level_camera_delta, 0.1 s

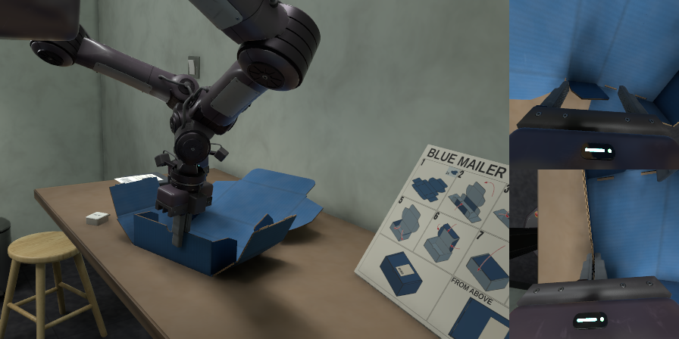R -139 373 926, -13 99 10, 63 0 78, 3. L -146 366 1132, 2 100 9, -43 9 -90, 94. Base. Camera 427, 1 23 97, 100 -4 0

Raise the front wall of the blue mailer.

R500510500500502500498 L488492487497502506498 B500500500
